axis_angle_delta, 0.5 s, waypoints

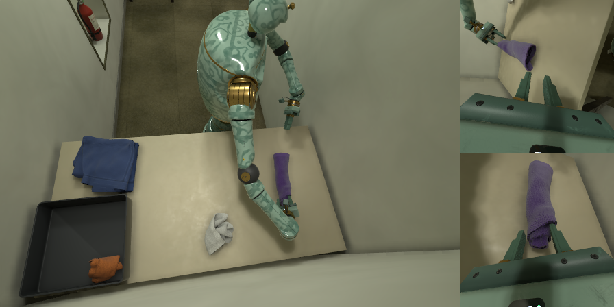R 359 -510 72, 7 77 -64, 85 29 44, 48. L 355 -84 81, -8 -85 -52, -15 52 -84, 25. Base. Camera 20 -831 1186, 3 43 -90, 99 14 10

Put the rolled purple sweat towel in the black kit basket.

right position: -0.1 -1.4 1.5
base: 0.0 0.0 0.0
